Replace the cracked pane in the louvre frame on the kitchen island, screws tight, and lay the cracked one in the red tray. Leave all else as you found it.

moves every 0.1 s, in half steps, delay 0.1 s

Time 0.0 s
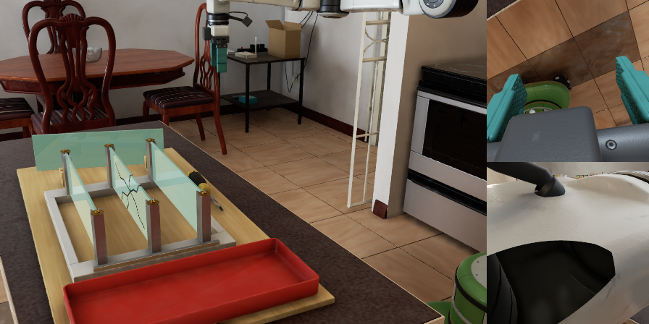C521 R481581667500600500479500598094e567531671

hold
R503500495500494500500
R507500486500484500500
R514500476500472500500
R517502470500466500500
R518502469500462500500
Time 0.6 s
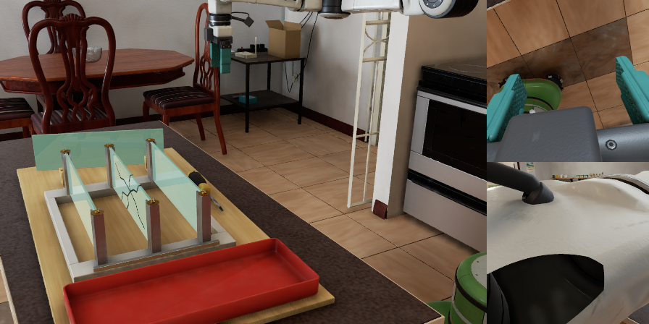C521 R483582663500600500465500594094e568531671

R517502466500462500500
R517502466500462500500e510500507
R516502468500462500500e508498506
R518500469500462500500e508500506
R519502467498460499500e506500505
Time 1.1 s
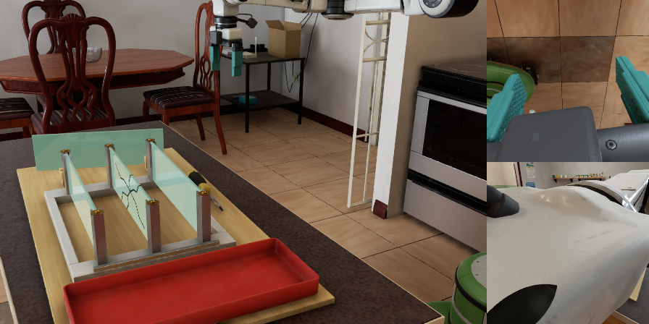C521 R487582655499600500438499578094e571532673

R517502466498460499500
R517500466500462500500
R519502467500462500500
R518502469500462500500
R516502468500462500500
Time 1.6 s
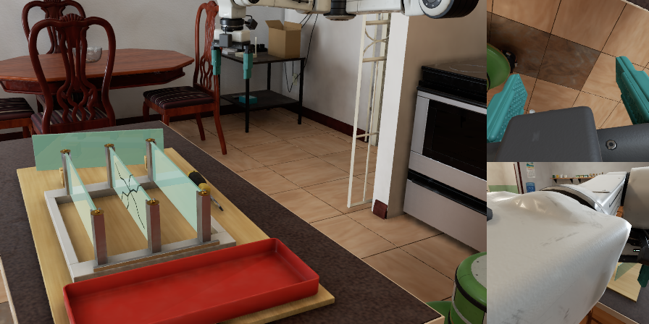C521 R492583646500600500412500548094e572533675

R517502466500462500500
R517502466500462500500
R519502467500462500500e498496499
R519502467499462497500e498496499
R516500468498462499500e496498498
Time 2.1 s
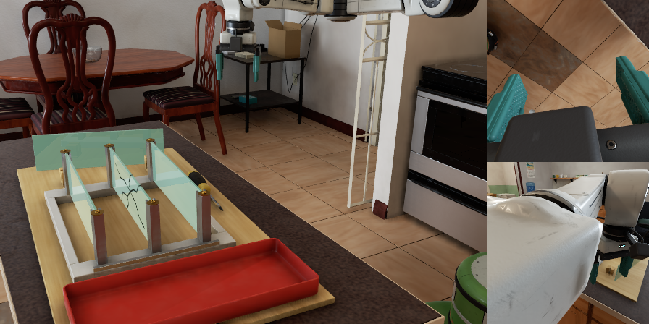C521 R496584637500600500401500515094e573534675

R516502468500462500500e498502499
R516500468500464500500e500500500
R515500474500470500500e498498499
R510500480500476500500
R506500487500486500500
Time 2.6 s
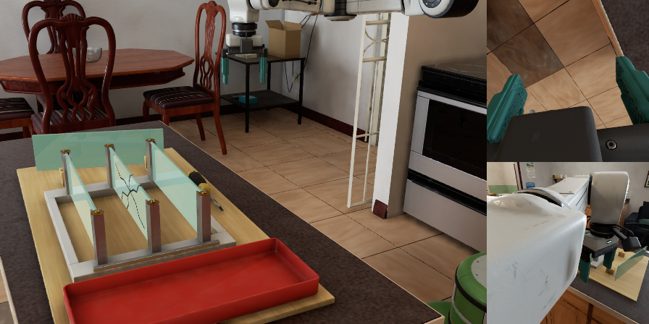C521 R500584629500600500401500485094e573533675

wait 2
R502500501500500500500
hold
B501499501
B505498502
B510497504
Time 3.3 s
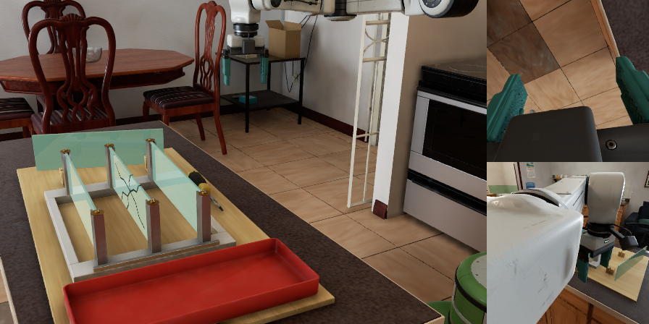C521 R501584628500600500402500479094e572533675

B514495506
B518492508
B523491510
B527490512
B530488513
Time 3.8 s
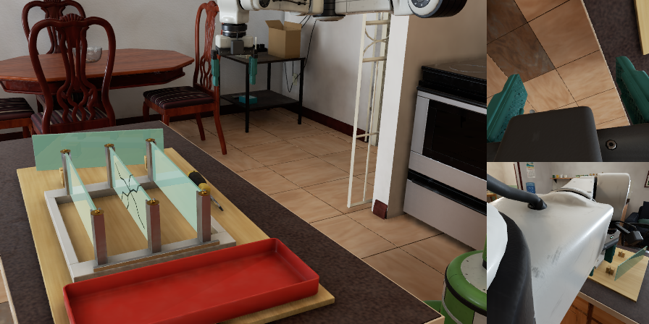C521 R491584624500600500403500476094e562533673

B533487514
B535486515
B537486516
B539485517
B540485518
